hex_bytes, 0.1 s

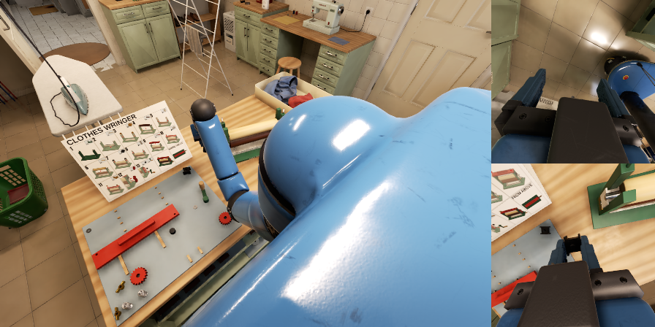R -161 592 600, -14 93 35, 94 1 35, 29. L -622 784 -458, 0 100 0, 57 0 82, 94. Base. Head -55 51. Camera 1627, 0 77 63, 100 0 0

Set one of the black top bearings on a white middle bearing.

8CB8D77E4800800800CAC800800800800800800000800800800800800
